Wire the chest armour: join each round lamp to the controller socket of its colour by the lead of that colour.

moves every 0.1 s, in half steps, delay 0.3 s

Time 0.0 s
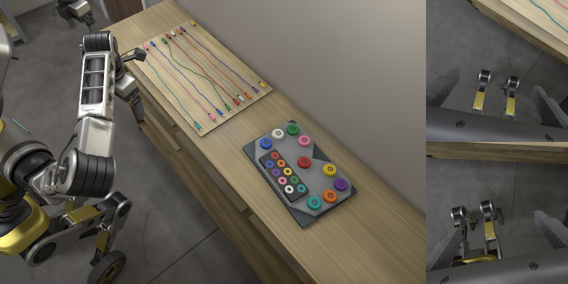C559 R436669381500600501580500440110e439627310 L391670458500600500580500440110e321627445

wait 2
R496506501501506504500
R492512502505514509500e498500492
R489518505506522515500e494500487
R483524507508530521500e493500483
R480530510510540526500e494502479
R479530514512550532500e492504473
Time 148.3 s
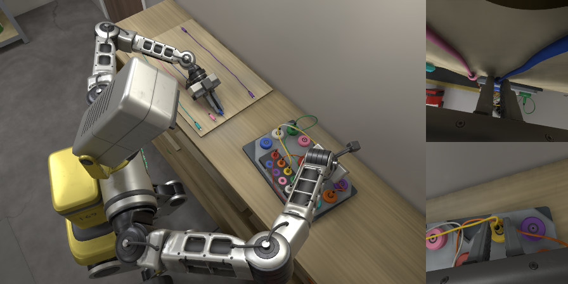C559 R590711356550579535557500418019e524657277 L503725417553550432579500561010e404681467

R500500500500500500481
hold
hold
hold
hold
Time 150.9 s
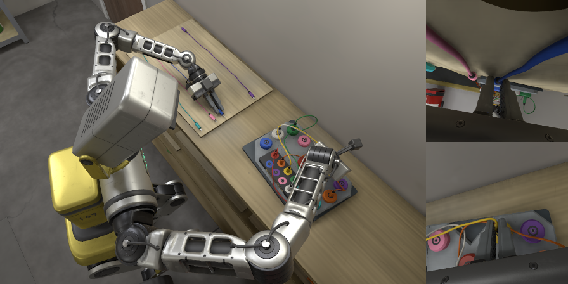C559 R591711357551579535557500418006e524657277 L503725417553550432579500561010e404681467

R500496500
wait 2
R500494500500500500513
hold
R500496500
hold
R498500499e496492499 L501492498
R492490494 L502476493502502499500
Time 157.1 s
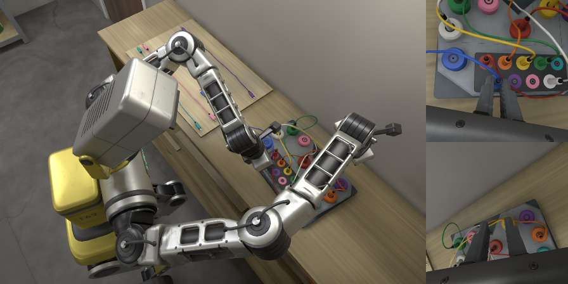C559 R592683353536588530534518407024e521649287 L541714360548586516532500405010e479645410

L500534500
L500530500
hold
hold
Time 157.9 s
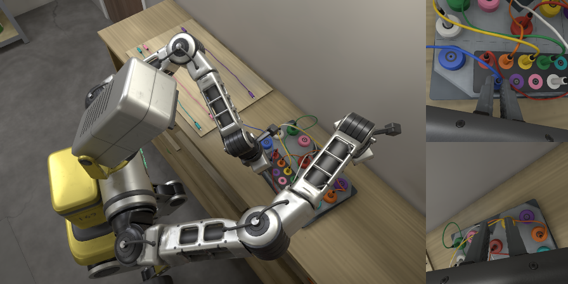C559 R591683353536588530534518407024e521649287 L541716360550585517532500405010e479646410

hold
hold
R500500500500500500538 L499498498498500501510
L499498498498500501509
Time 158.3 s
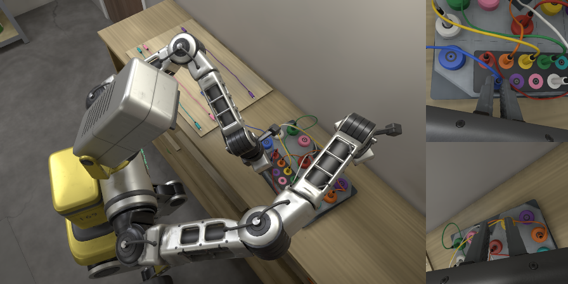C559 R592683353536588530534518407024e521649287 L541716360548586517532500405010e479646410

hold
hold
R499502502 L499498502
R487504512 L492486500
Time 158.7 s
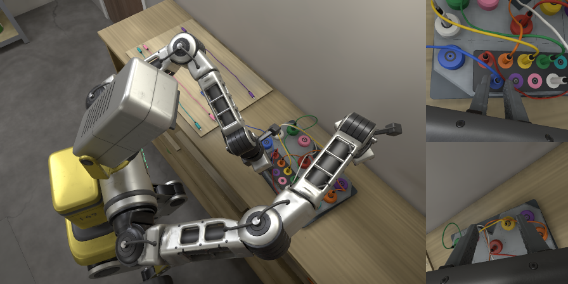C559 R592683353536588530534518407062e521649287 L541716359548586516532500405019e479646410

R474506524501502504500 L481468499
R458508542501510512500 L469452507496496501500
R444512556503516524500e496490543 L458442521488490503500
R429514571504522534500 L446446549477478507500
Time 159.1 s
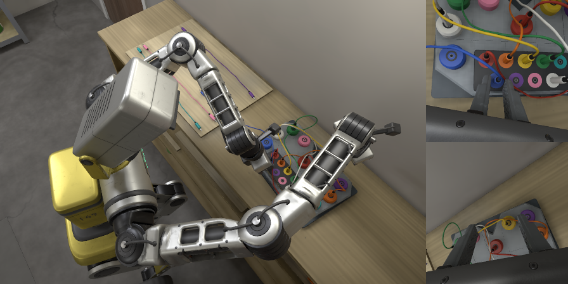C559 R590684355536589530533518407062e521648287 L539714359548586516532500405019e478644411

R419514578506528540500 L436454573465470510504
R411520580505530544500 L430468587462466513500e426500616
R408522575507530546500 L429480592462464513500e415512615
R404524570509528545500 L426488589460464514500e405526609
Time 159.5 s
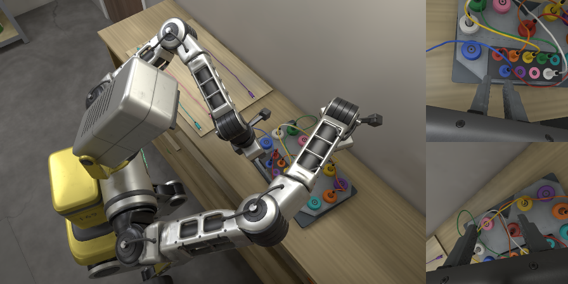C559 R577686368522593528516525405062e520648299 L529703367543589510543490410021e468639426

R403526568509528545500 L426492587460464514500
R401526569509530545500e500514521 L424496587460464514500
R401528567509530545500 L425500585460464514500
R403528566511528545500 L424506581460464514500
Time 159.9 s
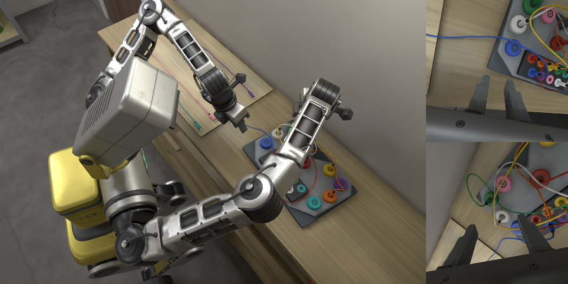C559 R557691384497595532486531406062e520651307 L514698386535594493565471430023e448644450

R403530566513528544500 L426510580462464513500
R403532568513528544500 L426514580462464513500
R403534568511528545500 L425518578460464514500
R404536572514526546500e513558515 L428522575460464514500
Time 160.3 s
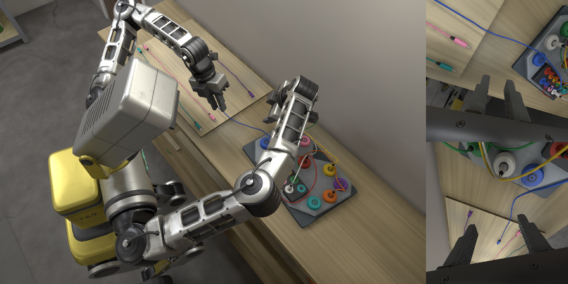C559 R536697398474587541456528414062e521655310 L498698403531592474583461460023e422659465

R409536573514526546500e512576513 L429524571462464513500
R418538568512524542500e506570521 L434524565464466513500
R427540563511520538500 L440522559468470512500
R443540552511516530500 L449518553474476510500e439554470
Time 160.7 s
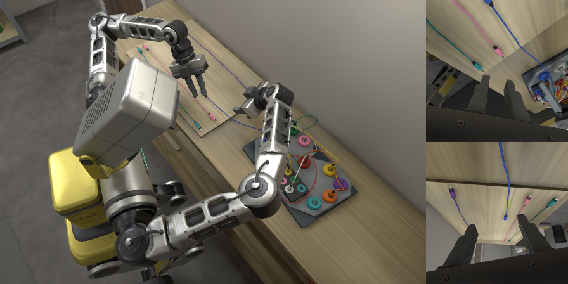C559 R515704414457571556433516428062e523668313 L482702420532584457593463496023e396677465

R458536542508512521500 L457512544481482508500
R475528528503508512500 L468508532488490503500
R484520517 L477506521
R496512507 L489502512
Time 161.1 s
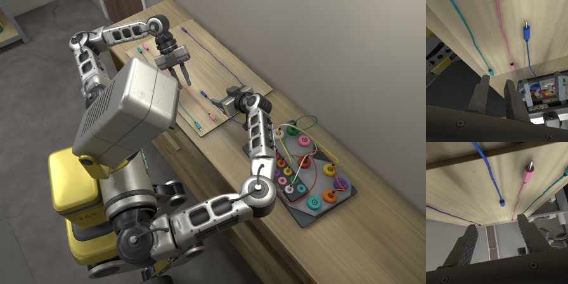C559 R500713426449554567421502439062e523679318 L470706432536576445593472523023e381689459

L497500503
R500500500
hold
hold
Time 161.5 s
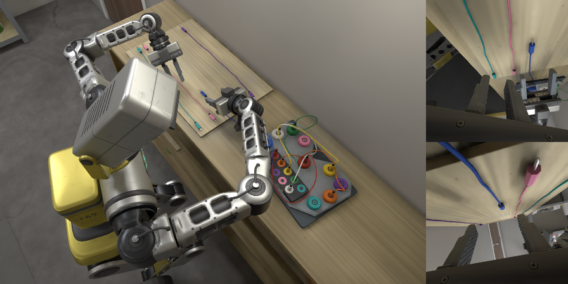C559 R497716430449552569419500441062e522682320 L466707436537574444593473526023e378691457

hold
R490504509500498500462
R479510521
R469514528500496500500
R465516531
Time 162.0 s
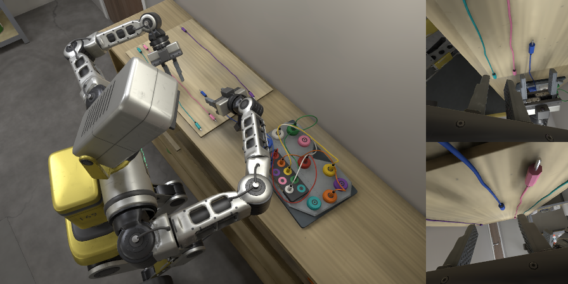C559 R497717430449552569420500440058e521682321 L466707436537574444593473526023e378691457

R463518532500496500500
R469522528500496500500
R480524518
R492522507500498500500
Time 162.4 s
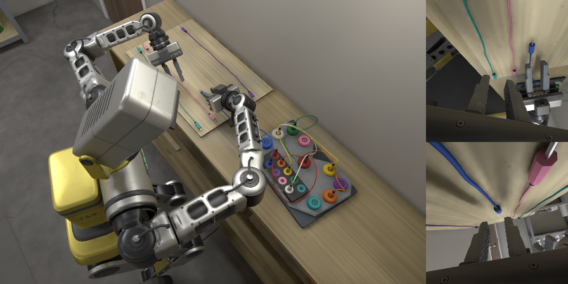C559 R489720437447552567421500438024e517684328 L466707436537574444593473526023e378691457

R498516501
R500508500
R500504500
hold
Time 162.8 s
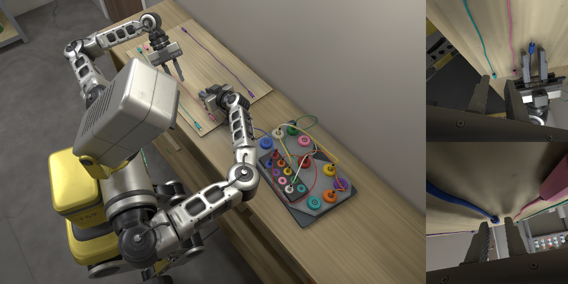C559 R487724439446552566423500437024e515688331 L466707436537574444593473526023e378691457

R502500499500500500476
hold
hold
R500500500
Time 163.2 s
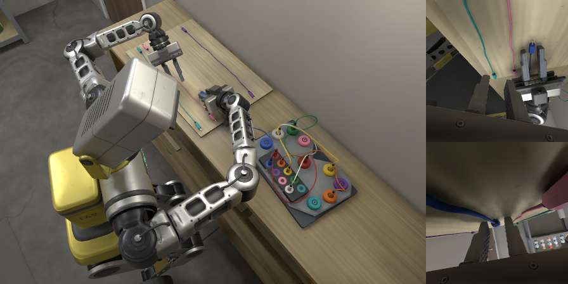C559 R487725439446552566423500437013e515688331 L466707436537574444593473526023e378691457

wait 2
R501484498499500498500 L505500496
R506464492499498496500e507466494 L510498491
R517450478499492488500e511450488 L513492486
R527448465498484478500e511440482 L516488483499498502500
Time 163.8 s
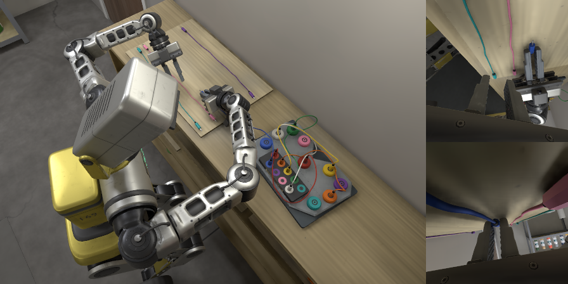C559 R487724439446552566423500437010e515687331 L466707436537574444593473526023e378691457

R541452448494476466500e511436480 L520486477495494504500
R554456436493472461500 L524484474492492507500
R557460433491470457500 L525482472490492507500
R560468434491470457500 L527486471488490508500
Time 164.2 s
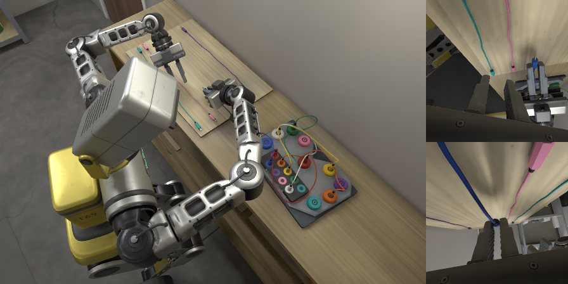C559 R493713432448562559431510429010e518675327 L470705432537574444593475528023e381689459

R558470437491470455500 L529492471488488508500
R559472439491470455500 L531496472488488508500
R555474440491472455500e495448476 L532500474489490505500
R556478442491472457500e494450473 L532504476488490503500
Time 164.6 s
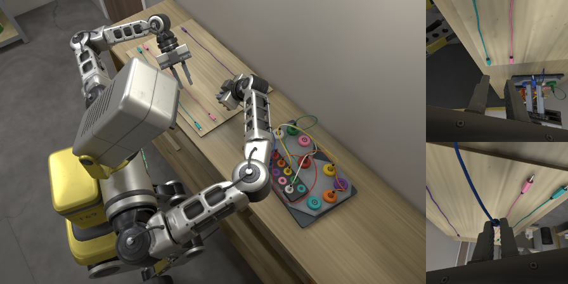C559 R505706417460580545454525415010e519663321 L475702426537571440592483537023e386684462

R554478444491472457500 L532506474486488502500
R553480447491472455500 L532508476486488502500
R549482448491472455500 L531510478487490500500
R549484448491472455500 L531514478487490500500
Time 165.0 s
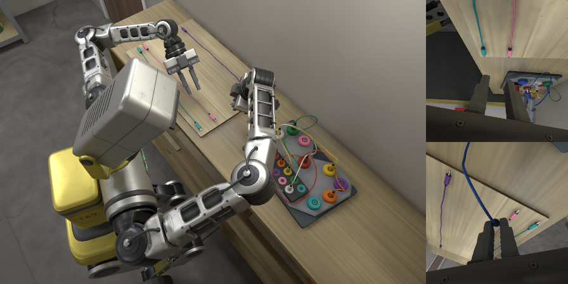C559 R518700405481592533482530406010e518653315 L482702420539567437589490545023e391682464

R547488448491474455500 L532514480487490500500
R546492451491474455500e493464461 L532516480485490498500
R544496452491474455500e491466461 L528522483486490496500
R543504454491474455500 L525526486487492498500
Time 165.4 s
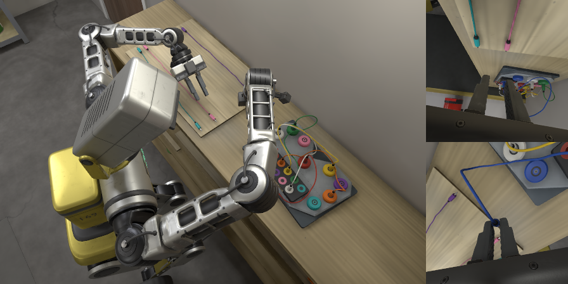C559 R528697394507596525512525404010e517646308 L489705415544561434585495552023e394680465

R536518460490476459500 L520528490489494497500
R528532469491478463500 L513530494493494498500
R517544478493482471500 L505528496496496499500
R511550486496488480500 L503522497
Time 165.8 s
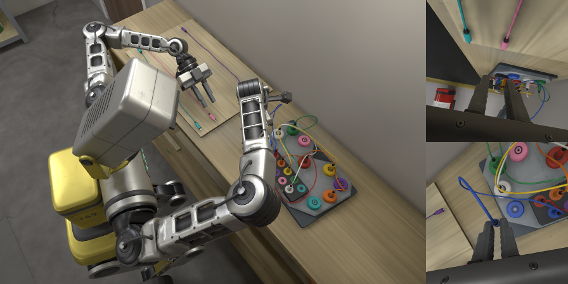C559 R537698384534591523536510407010e516641299 L495710412549553431582499558023e397679466

R506544492497494490500 L502516499
R501532498e502504506 L500512500
R500516500
hold
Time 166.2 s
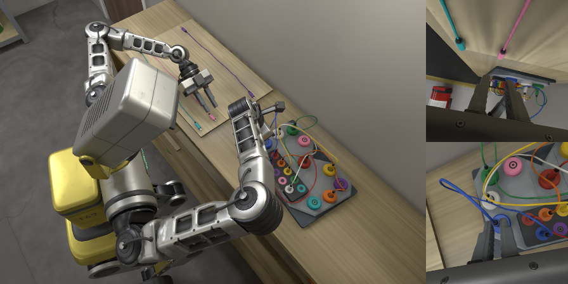C559 R540708380546586524546500411010e517642297 L496715411550552431581500559023e398680466

hold
hold
R500506500 L500510500
R500512500 L500522500499498498500
R500516500 L500532500
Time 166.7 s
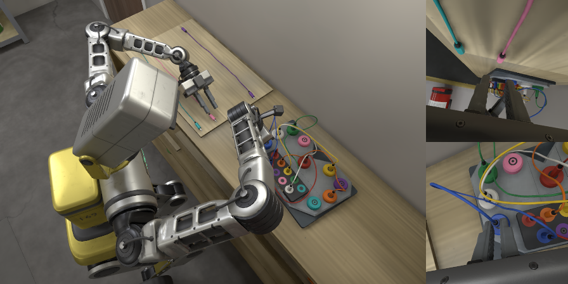C559 R540710380546586524546500411010e517642298 L496716411550552431581500559023e398680466

R498514501 L498534501500496500500
R500512500 L500528500
R500508500 L500520500
R500506500 L500512500
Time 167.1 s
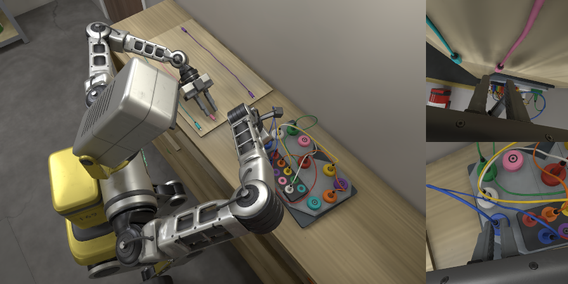C559 R540712380546586524546500411010e518643299 L496722412552551432580500560023e398680466

R500506500 L500508500
R500512500
R500520500 L500500500498500501476
R500524500
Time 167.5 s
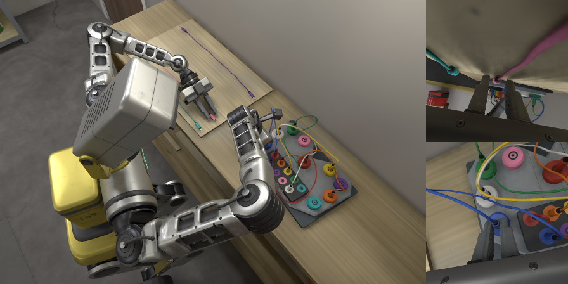C559 R540714380546586524546500411010e518644299 L496725411552551432579500561023e398681466

R500526500 L501500502500500500500
R500532500
R500536500
R500532500
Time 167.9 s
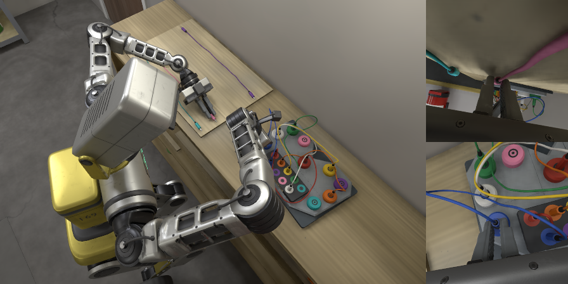C559 R540716380547585524546500411010e519645299 L495725411552551432579500561010e398681466

hold
hold
hold
hold
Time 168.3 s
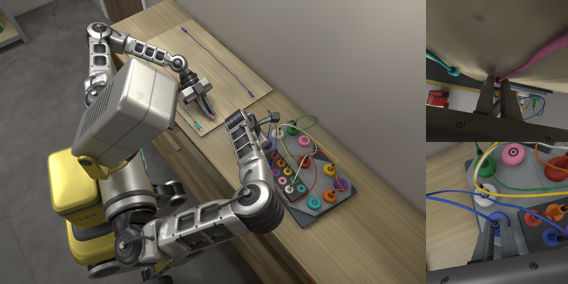C559 R540717381548584525545500411010e519646300 L495725411552551432579500561010e398681466

L504502501
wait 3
R500516500 L502502501
R500502500
R500498500
hold
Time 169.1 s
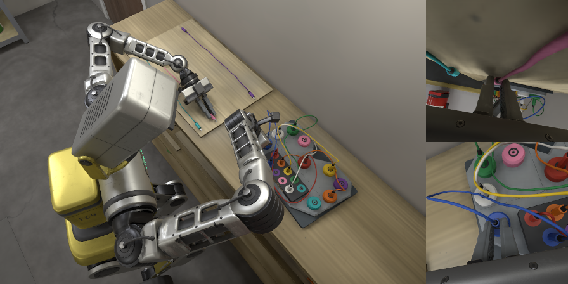C559 R540717381548584525546500411010e519646300 L496725411552551432579500561010e399681466

hold
R500498500500500500510 L501502502
R500498500500500500509
Re496492501
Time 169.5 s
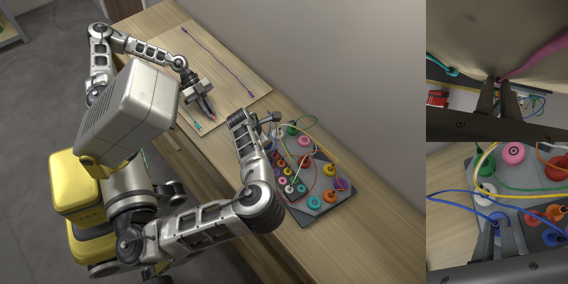C559 R540717381546585524546500411010e519646299 L496725412552551432579500561010e399681466

hold
R495492497 L502492499
R489478493 L503476495502502499500
R487458485501500502500 L509460487507508496500
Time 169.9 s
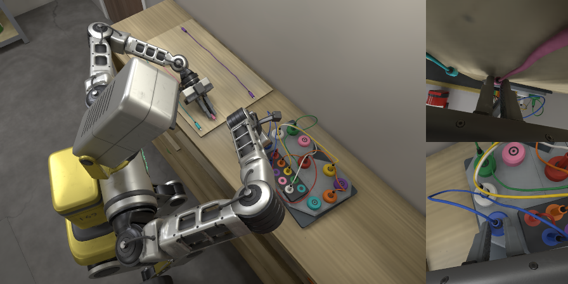C559 R540716381546585524546500411019e518645300 L496725412552551432579500561010e399681466

R491440476501500504500 L519454480517516493500
R513430465500500506500 L529454471528524488500e556466506
R545430453500498513500 L536458460533532486500e575452507
R571434446499496517504 L543462454537534483500e589442499
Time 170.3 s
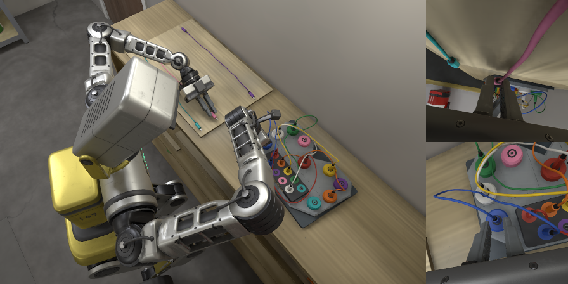C559 R538710378545586524546501411019e517641295 L497719410550553432582496558010e402679467

R582438445499496517500 L546468451539536482500e595442491
R582440445498496515500 L548472450539536482500
R582438447498496515500 L547474448537536483500
R580442447498496515500 L547476447537534483500
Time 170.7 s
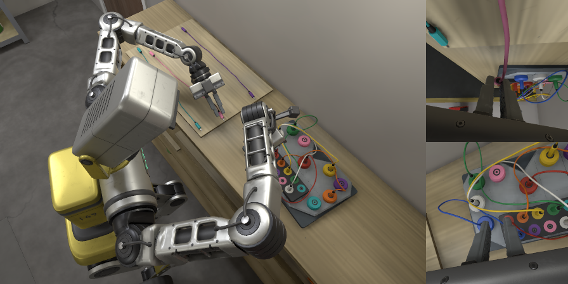C559 R549695368537590524547505412023e517642282 L505711401541565436591475533010e420667467

R575446449500496515500e505504511 L547478447537534483500
R566452455500496513500e502500520 L547478447539536482500
R555462461498498509500 L549478446539536482500
R541474469499498504500 L547480447537536485500
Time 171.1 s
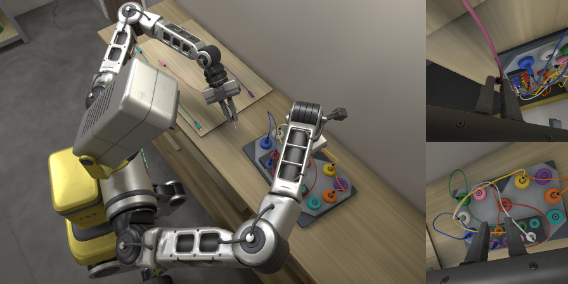C559 R566682356525594524549510413023e519644281 L516705390534577446591459499010e440656460

R529482477 L546482445537536485500
R517488487500500500500 L546482445537536483500e563462425
L546484445537536483500e556464421
L544486445537536483500
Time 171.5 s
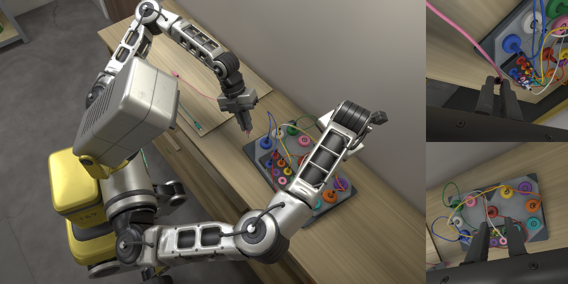C559 R576675348518595525550513414023e519645285 L526701379531586460580454462010e457647446

L544488443537536483500
L543488441536536481500
L543490441536536481500
L542492444537536483500
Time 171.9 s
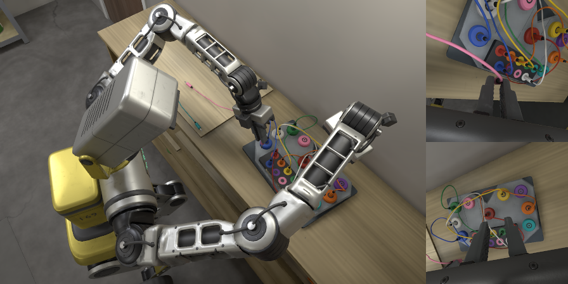C559 R578674347518595525550513414023e519645286 L536697366533591477560460431010e468641429

L541498442537536483500
L535510448537536483500
L524530462535534483500
L514544475527528486500e509504460
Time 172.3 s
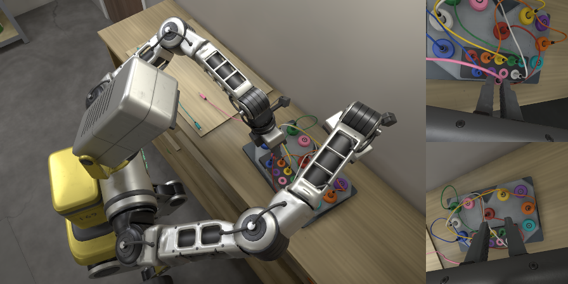C559 R578674347518595525550513414023e519645286 L545695354541591492534477409010e476640410

L504552486518520490500
L500548494511512495500
L499540498
L500524500
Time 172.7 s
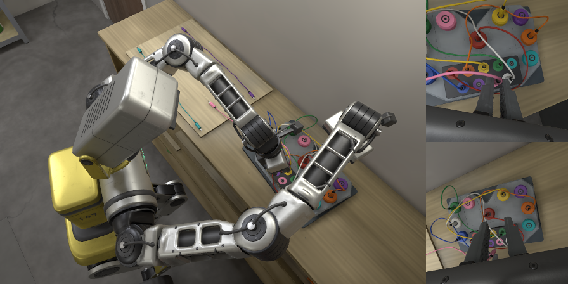C559 R578674347518595525550513414023e519645286 L549702346550587502510497401010e478641401

L500510500500500500500
hold
hold
hold
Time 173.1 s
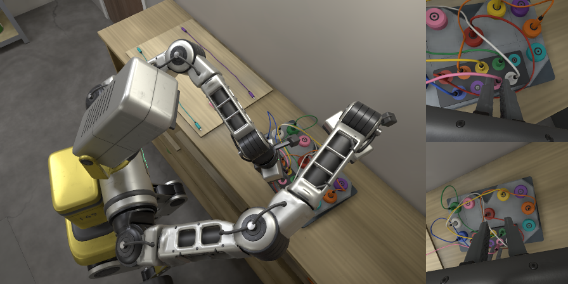C559 R578674348518595525550513414023e519645286 L550709346551586503506500400010e479643400

hold
hold
L498498501
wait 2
L499500498
hold
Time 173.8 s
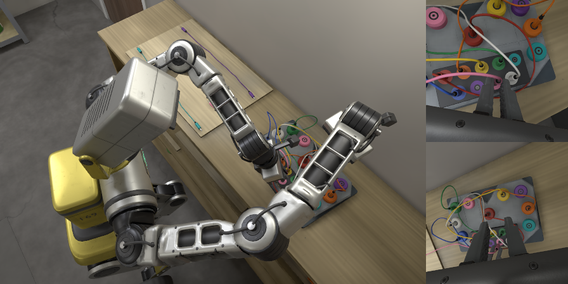C559 R578674348518595525550513414023e519645286 L549709346551586503506500400010e479642400

L500502500
L500506500
L499512498
L499514498
L499514498
L500512500
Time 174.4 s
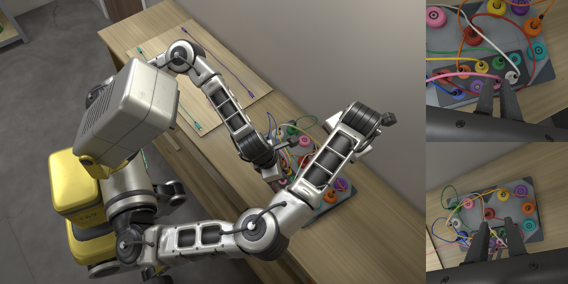C559 R578674348518595525550513414023e519645286 L549710346551586503507500400010e480643400

L500508500
L500506500
L500508500
L500514500
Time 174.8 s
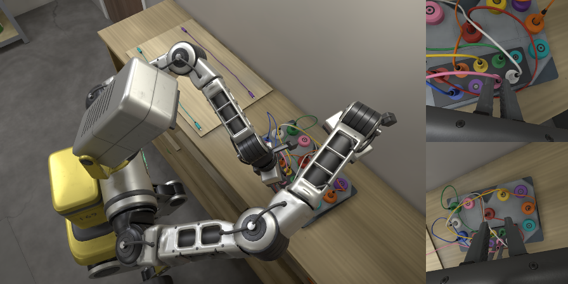C559 R578674347518595525550513414023e519645286 L549713345551586503506500400010e480644399

L500522500
L500524500
L500526500
L502532499
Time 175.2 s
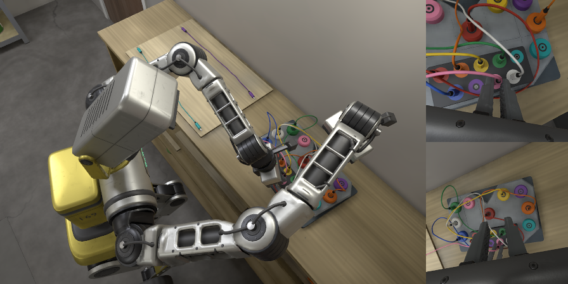C559 R578674348518595525550513414023e519645286 L549714345551586503507500400010e481645399

L502536499
L500532500
hold
hold
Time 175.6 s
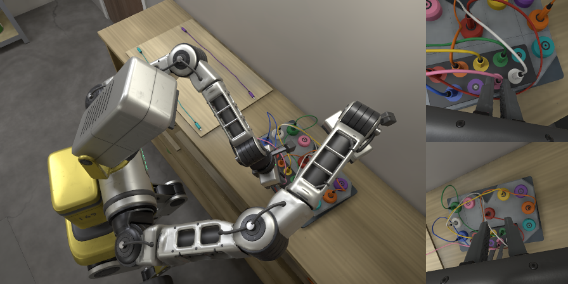C559 R577673348518595525550513414023e519645286 L549716345553585503507500400011e481645399

L500516500
L500502500
L499500498
L499498498
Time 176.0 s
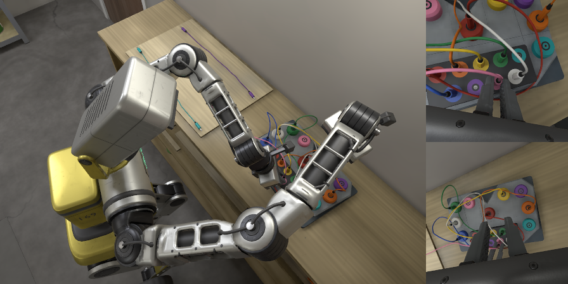C559 R577673348519595525550513414023e519645286 L549716345554584503507500400010e481645399

hold
hold
R500500500500500500538 L500498500500500500510
L500498500500500500509
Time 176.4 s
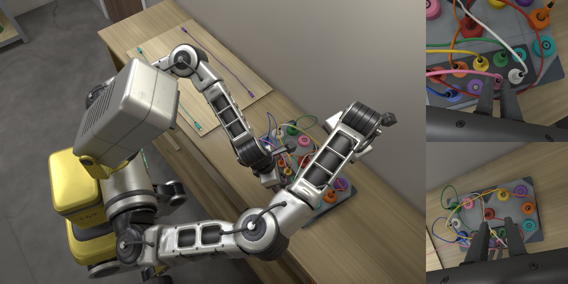C559 R578674348518595525550513414023e519645286 L549716345551586503507500400010e481645399

L500500500
hold
R499502502 L498498501
R489506512 L492484500
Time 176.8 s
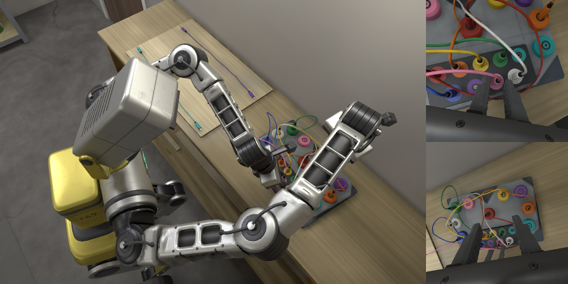C559 R578673347518595525550513414061e519645286 L549716345551586503506500400019e481645399

R478510523501504504500 L482468503
R468514532502512514500 L469450515494494502500e474464526
R460518541503518524500 L461440530487486506500e466458546
R453520547505526532500 L460440562476476511500e461468578
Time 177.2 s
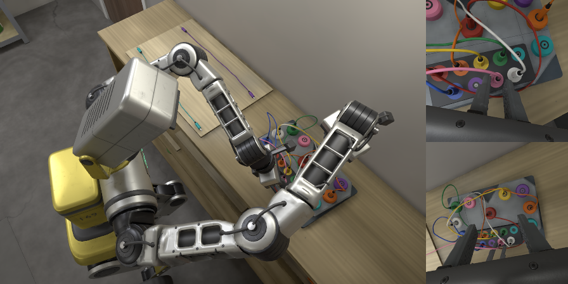C559 R575675350518595525548513414061e519645286 L547713345551586503507500400019e480643400

R449524553504532536500 L460452591467468516504e455482607
R446526556506532540500 L463468609461462518500
R442528559506532540500 L467478614461460518500
R440530557504534541500e504518528 L469488615461462518500
